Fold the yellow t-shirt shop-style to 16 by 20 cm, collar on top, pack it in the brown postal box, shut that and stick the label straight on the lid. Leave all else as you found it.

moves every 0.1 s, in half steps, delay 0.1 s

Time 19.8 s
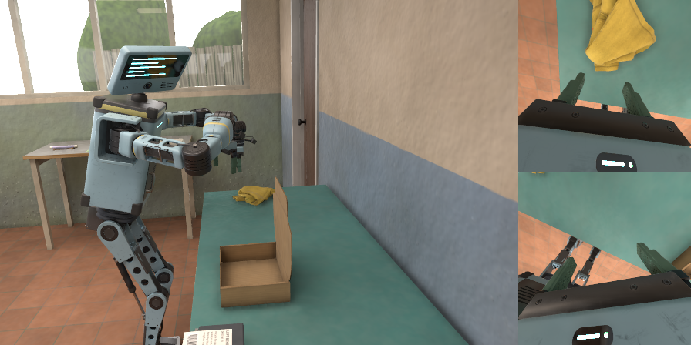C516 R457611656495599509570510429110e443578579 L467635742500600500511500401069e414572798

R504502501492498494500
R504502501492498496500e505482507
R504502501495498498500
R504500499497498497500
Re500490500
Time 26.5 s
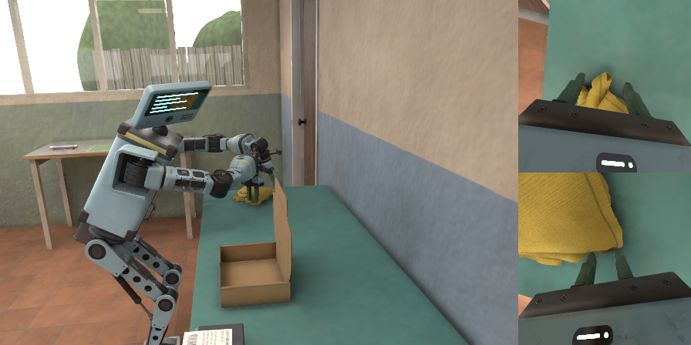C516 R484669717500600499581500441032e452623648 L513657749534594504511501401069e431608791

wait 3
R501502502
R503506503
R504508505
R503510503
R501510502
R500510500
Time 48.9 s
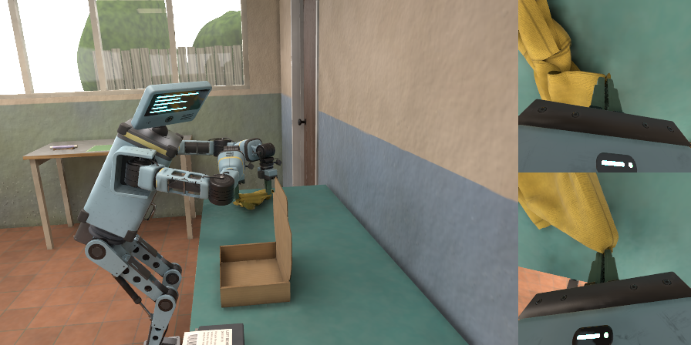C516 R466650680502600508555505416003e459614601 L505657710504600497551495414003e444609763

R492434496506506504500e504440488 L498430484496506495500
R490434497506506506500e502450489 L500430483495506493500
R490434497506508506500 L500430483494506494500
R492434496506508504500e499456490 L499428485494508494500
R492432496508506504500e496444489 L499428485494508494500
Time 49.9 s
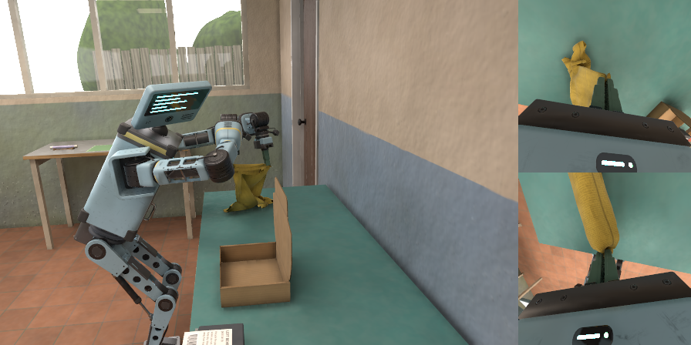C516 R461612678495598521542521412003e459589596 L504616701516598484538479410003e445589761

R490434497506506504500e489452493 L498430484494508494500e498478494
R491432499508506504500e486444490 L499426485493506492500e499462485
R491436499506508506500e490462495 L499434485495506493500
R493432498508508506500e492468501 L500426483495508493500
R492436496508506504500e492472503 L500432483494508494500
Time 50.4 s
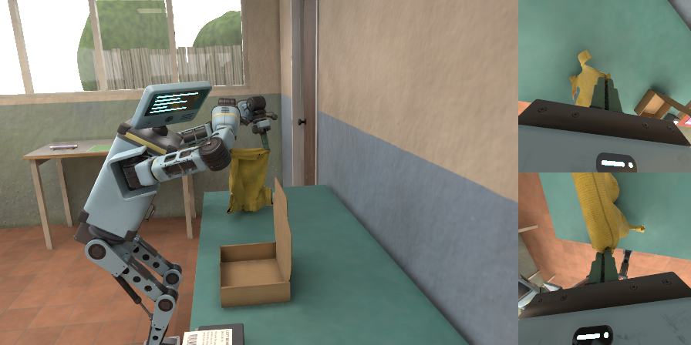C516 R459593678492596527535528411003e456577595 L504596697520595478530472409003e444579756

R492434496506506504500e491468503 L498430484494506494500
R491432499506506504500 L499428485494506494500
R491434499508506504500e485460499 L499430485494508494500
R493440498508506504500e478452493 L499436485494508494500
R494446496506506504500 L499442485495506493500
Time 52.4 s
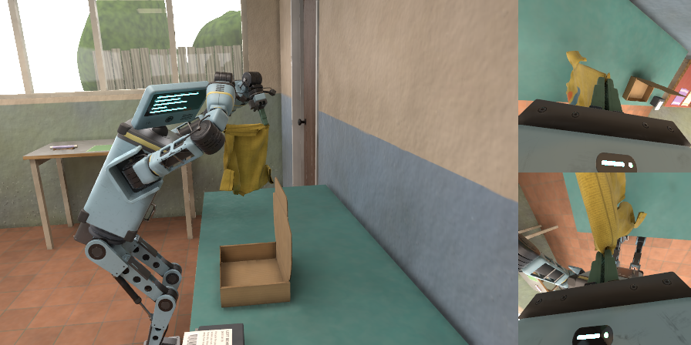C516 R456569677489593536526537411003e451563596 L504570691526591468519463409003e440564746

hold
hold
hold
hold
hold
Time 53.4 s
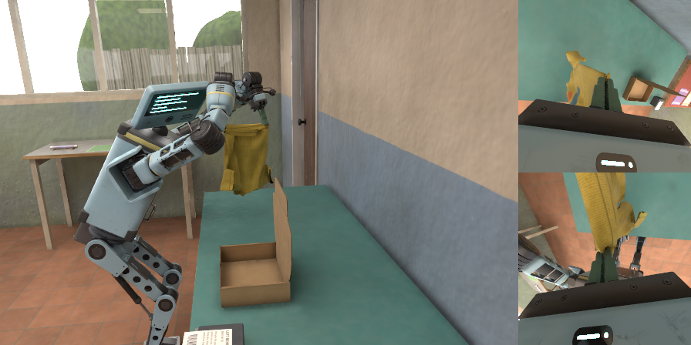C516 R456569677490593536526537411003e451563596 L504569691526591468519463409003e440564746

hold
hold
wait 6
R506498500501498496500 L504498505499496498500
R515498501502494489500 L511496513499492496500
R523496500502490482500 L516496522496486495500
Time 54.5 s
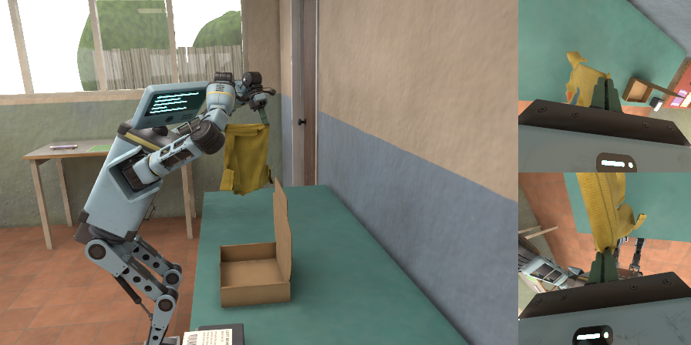C516 R458568677493593536529537412003e451563596 L505569692528591469522463410003e440564747

R530496500503488478500 L519494525495482493500
R536494500502486476500 L523494530495480491500
R540494501501486472500 L526494531495478491500
R543496502500484470500 L526494533495476491500
R545496501500484470500 L526492533495476491500
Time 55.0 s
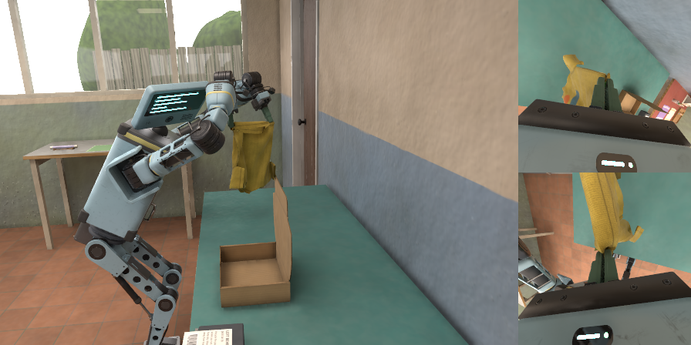C516 R467567677508593537546529416003e451563596 L510568699539588471534457416003e439565752

R547494501498484471500e497496497 L526492533493476492500
R547494501496482472500 L526494533492476490500
R547494501496484472500 L524496532492478490500
R549496502496484472500 L526496531493478492500
R551496501494484470500 L526494531491476493500
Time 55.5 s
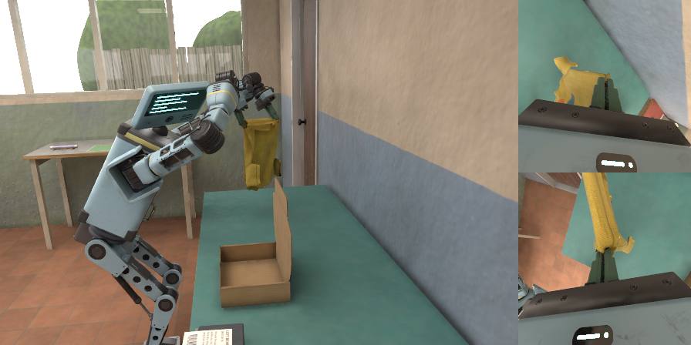C516 R480566677527589538565512425003e451563596 L518566709552582476548449429003e439566759

R553496500492484471500 L525494529490476491500
R554496502492484471500 L525496529490478491500
R556498504490484472500 L524498527491478493500
R558498503490484472500 L526498527491478493500
R558498503489484474500e501502504 L526498527489478493500
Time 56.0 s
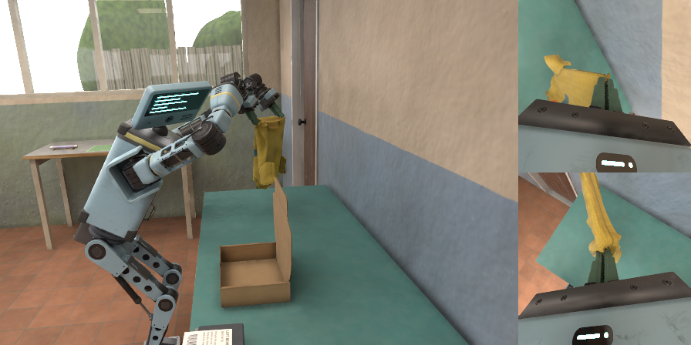C516 R495565677544582536576487437003e452564598 L525565716562576481557439445003e438567763

R560498502489484474500e502500506 L526498527488478491500
R563498504486484473500e503502508 L524500526488478491500
R563500504484486474500e505504515 L525500523489478493500
R565500505483486474500e504502518 L527500522489478493500
R566500507483486474500 L526500520489478493500
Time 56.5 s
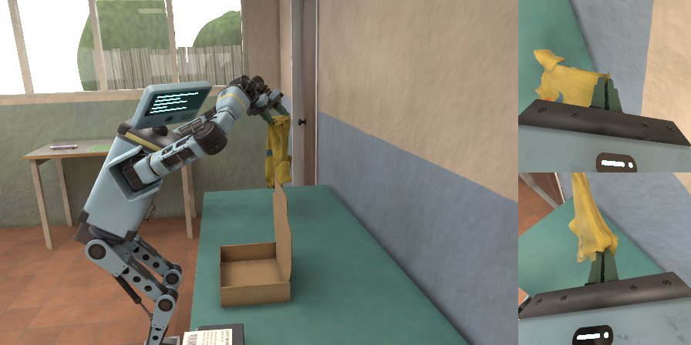C516 R512565678558575533578461452002e453565600 L532565724571570488562430465003e438569765

R565500505481486477500 L526500519491478493500
R566500507479488478500 L526500519491478493500
R568500506479488478500 L527500516491478493500
R568500508478488478500 L526500514491480493500
R567500509478490478500 L526500514491480493500
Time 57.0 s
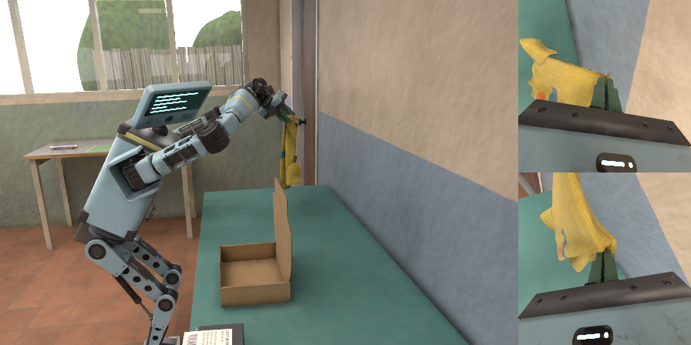C516 R533565680570567527572435474002e454566611 L540565729577564498563423486003e439570762

R565500511476490479500 L524500515491480493500
R565500511476490479500 L524500513491480493500
R561500510476492481500 L523500511491482493500
R554502509480494484500 L520502508494484494500
R539502508483496489500 L515502505496488495500
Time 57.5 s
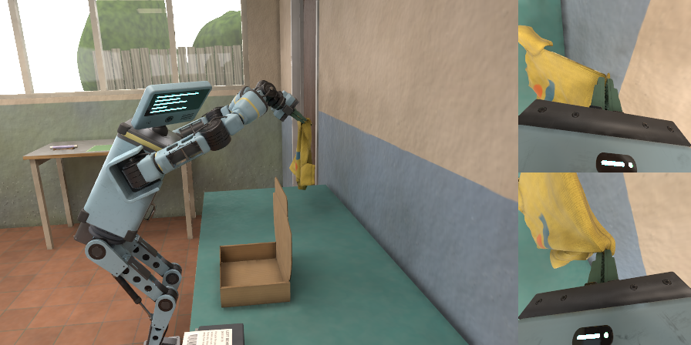C516 R548565682578560520562421495002e454566623 L546565732580559506559419502003e440570759

R525502506487498492500 L510502503496492495500
hold
R503500501 L501500502
hold
R500500500
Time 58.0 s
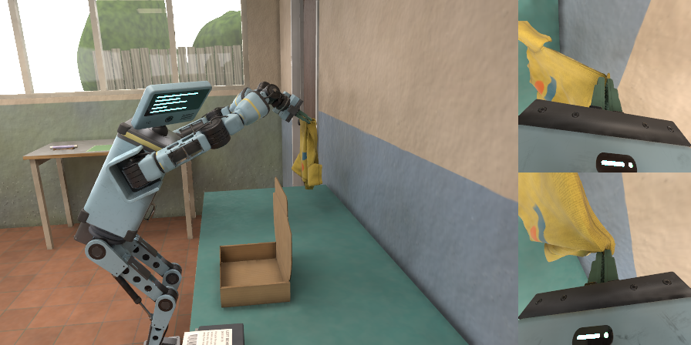C516 R553566683580557516558418502002e453566631 L547566733582557509557418506003e441570757

hold
hold
hold
hold
hold
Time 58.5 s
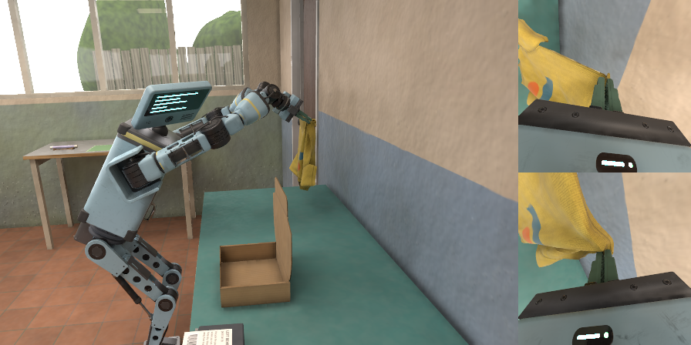C516 R553566683580557516558418502002e453566631 L547566733582557509557418506003e441570757

hold
hold
hold
hold
hold
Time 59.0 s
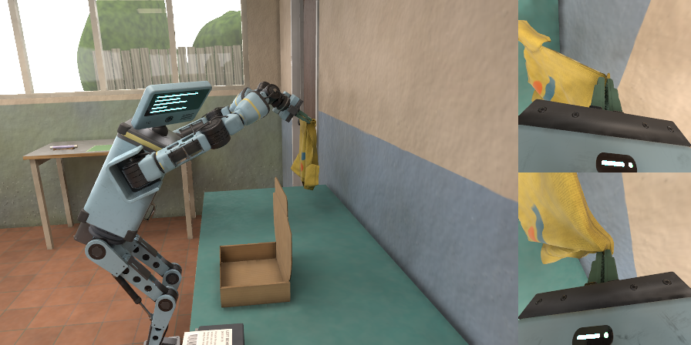C516 R553566683580557516558418502002e453566631 L547566733582557509557418506003e441570757

hold
R493512498496502501500 L493512498499500503500
R485526499495502504500 L487526498500500506500
R476542498494502508500e506508462 L476542498499500509500
R467552497495500510500e509508454 L466552495498500511500
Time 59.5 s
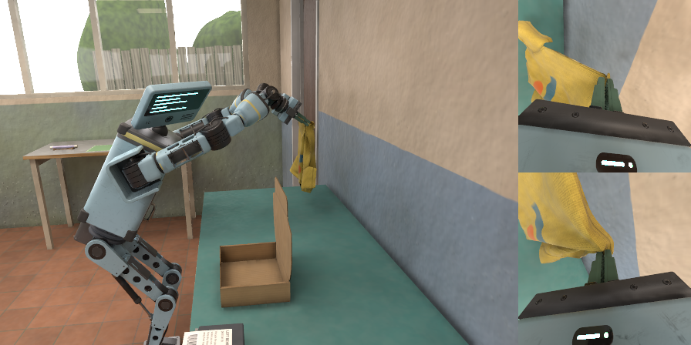C516 R551569683579559514559420503002e454567629 L545569732580560509559420506003e441571759

R456558494494500513500 L454562497499500515500
R445564494495500517500 L447564495498500518500
R439562494495502517500 L441562495498500518500
R436558493493502517500 L437558495498498518500
R434552493494500519500 L434554493498498518500
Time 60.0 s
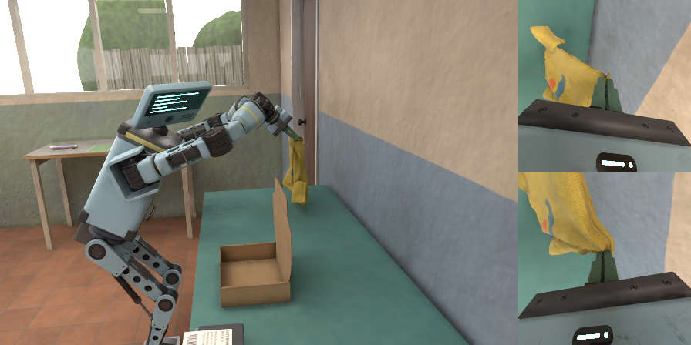C516 R537586682571569510569428506002e457571616 L531586731571570508570429507003e440579771

R432552492496500518500e501508468 L430552493498500518500
R432552492495500517500e500506468 L430552493498500518500
R430550493495500517500e502510474 L430550493498500518500
R430550493496500518500e500510477 L430550493498500518500
R432550492498500518500 L430550493498500518500
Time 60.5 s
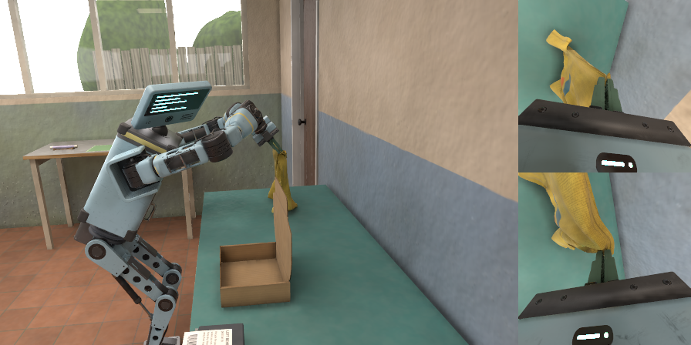C516 R515602680558581507581442509002e457574605 L510601729558581506581442509003e436586783

R432548492497500516500 L432550492498500518500
R432550492497500516500 L431550490498500518500
R432554492498502518500 L432552492498500518500
R434554493498502518500 L432554494500500517500
R437554495497500516500 L437554495500500517500e488508519
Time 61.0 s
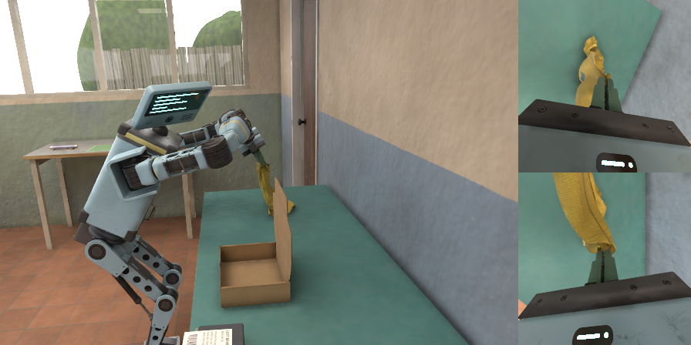C516 R498614678547588505588453509002e458579601 L493614727546588505588453509003e434592787

R438556492497500516500 L436558493498500518500e486504520
R438558492497500516500 L439558494497500516500
R439560494497500516500 L439560494499500515500
R441562495499500515500 L440560493499500515500
R442562493499500515500e502524493 L440560493497500516500
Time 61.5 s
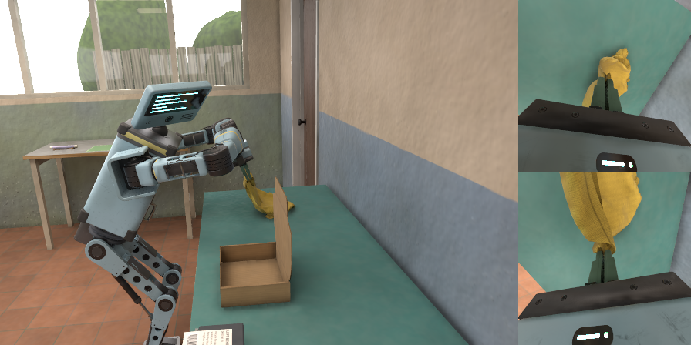C516 R480632676533595503594467510002e459587597 L474632725532595504594468510003e430598793

R442562493499500515500 L440560493499500515500
R443560495499500515500 L441560495499500515500
R442560493498500513500 L443560495499500515500
R442560493498500513500 L442560493498500513500
R441560495498500513500 L440560493498500513500
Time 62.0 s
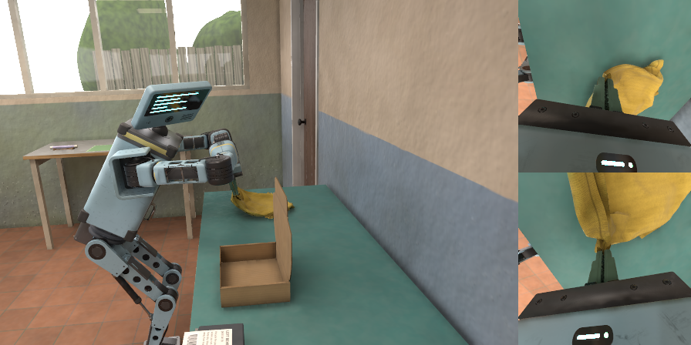C516 R465647674521598502597479510002e459594596 L459647724520598503597480510003e428605795

R441560495498500513500 L441560495498500513500
R443560495498498513500 L441560495498500511500e489528504
R442560493500498511500 L440558493500500511500
R447554493499500509500 L445552494500500511500
R452546496499500509500e499526504 L452546496499500509500
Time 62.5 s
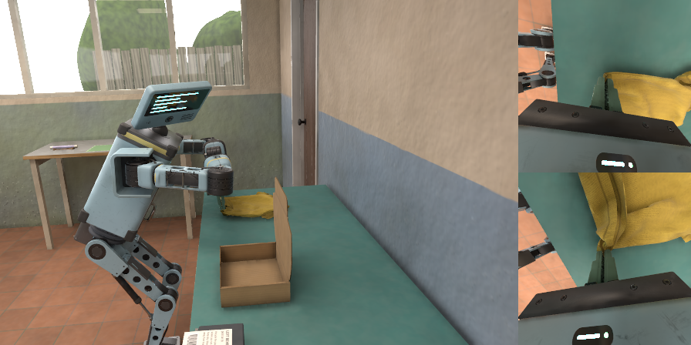C516 R448665672509600501599491511002e459607596 L442664722509600501599491510003e425616797

R463536496500500506500 L463536496498500507500
R473526497499500504500 L473526497499500504500
R487514498 L487514498
R496504499 L496504499
hold
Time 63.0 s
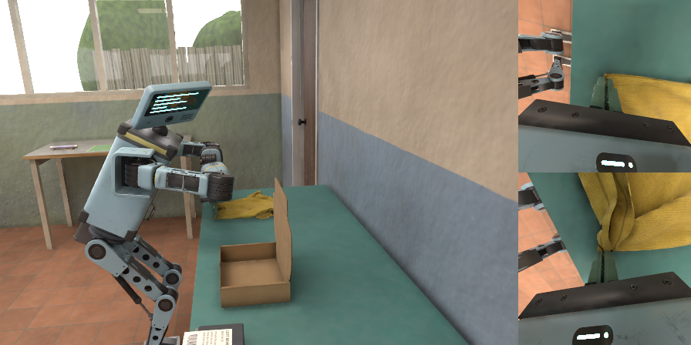C516 R441671671506600500599494511002e459610597 L435670721505600501599495510003e423620797

hold
hold
hold
R500500500500500500528
hold
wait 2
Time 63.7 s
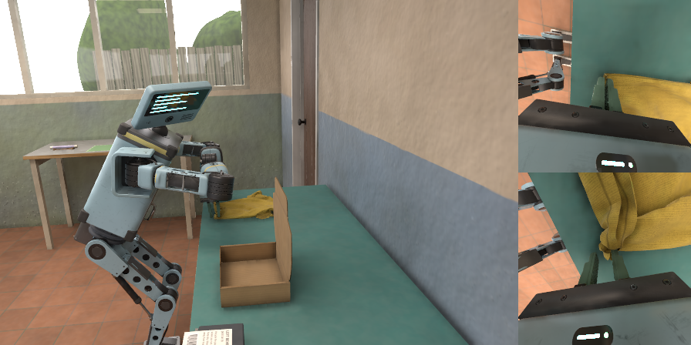C516 R441671671506600500599494511030e459610597 L435670721505600501599495510003e423620797

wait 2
R500498500500500500503
R500486500
R501470497500500500507
R505454496
R508442493501500502513
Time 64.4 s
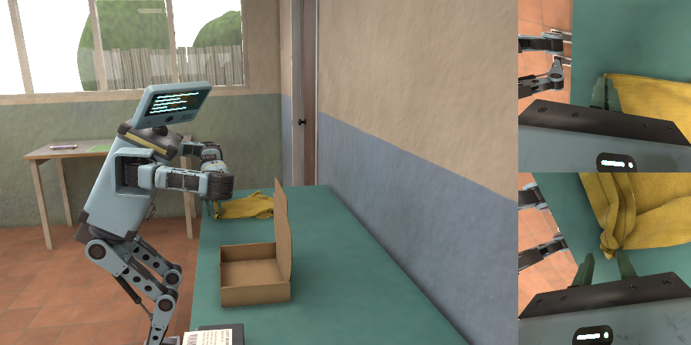C516 R441668671506600500599494511039e459608597 L435670721505600501599495510003e423620797

R521434488
R534434482499500503514
R545438478
R551442476499500503514e490462465
R553442475499500504500
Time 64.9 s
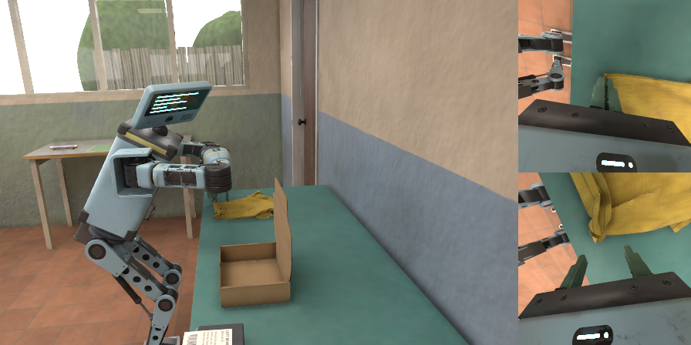C516 R449651667504600500599496511066e458599591 L435670721505600501599495510003e423620797

R553442477501500504514
R553444477501500502500
R553444475499500503511
R549448477
R544454480499502503505
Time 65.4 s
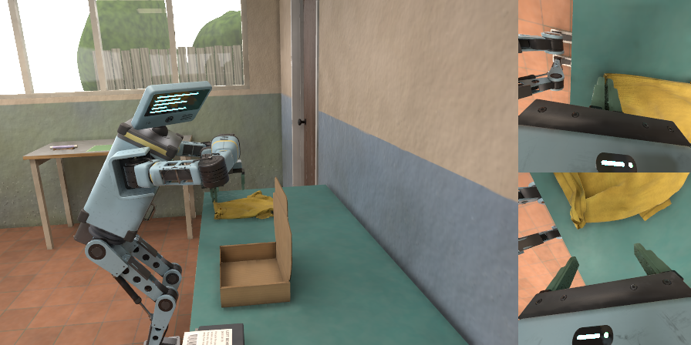C516 R463635661501600500599499511105e455591585 L435670721505600501599495510003e423620797

R533464486
R524474490500500500500
R513488493
hold
hold
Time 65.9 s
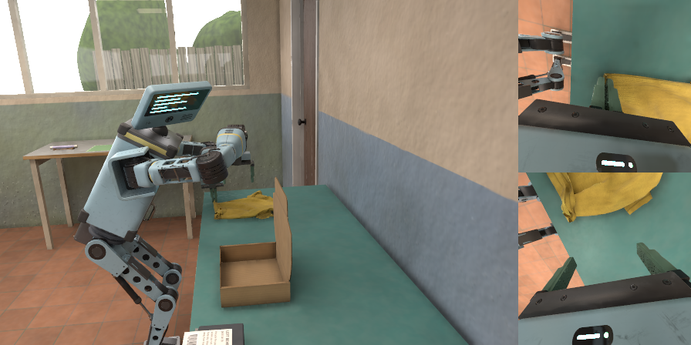C516 R472626657500600500599500510110e454588584 L435670721505600501599495510003e423620797

hold
R491510505500500500497
R484522510500500500489
R477534514e503510501
R470542517500500500491e503512503
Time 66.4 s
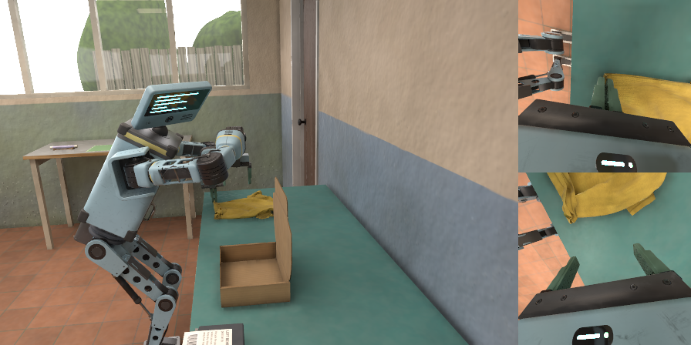C516 R469629658500600500599500510099e455589584 L435670721505600501599495510003e423620797

R465548521e506516511
R461554522500500500491
R459556523
R459558523500500500490
R460556525
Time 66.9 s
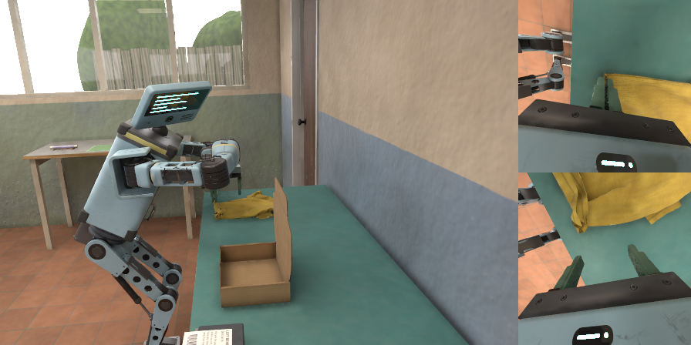C516 R459644664500600500599500510074e456594587 L435670721505600501599495510003e423620797

R459556523500498500493
R463552521
R468546518500500500496
R474534516
R482524510
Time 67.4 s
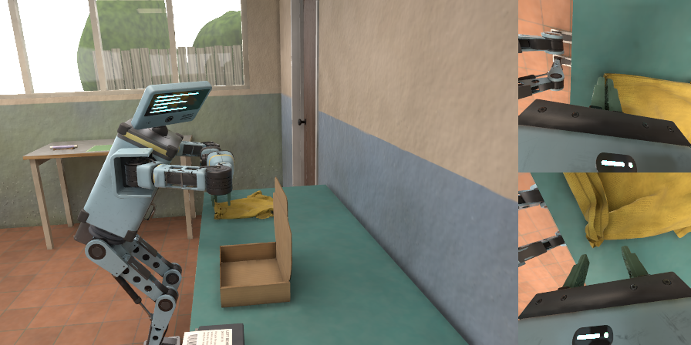C516 R449658670500600500599500511060e459603593 L435670721505600501599495510003e423620797

R491514505
hold
hold
hold
L500500500500500500527
hold
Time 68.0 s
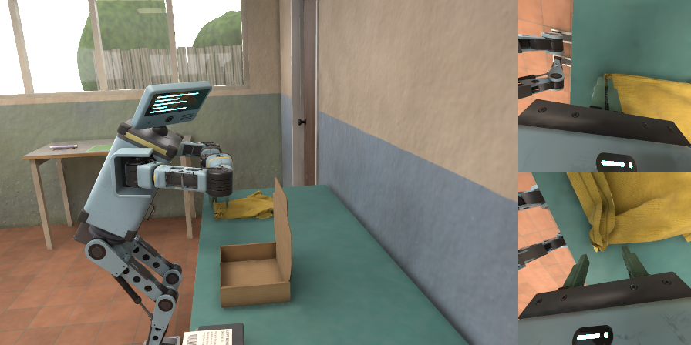C516 R447660671500600500599500511060e459605595 L435670721505600501599495510003e423620797

hold
hold
hold
hold
R504496499 L500492500500500500503
R514490497 L501478502
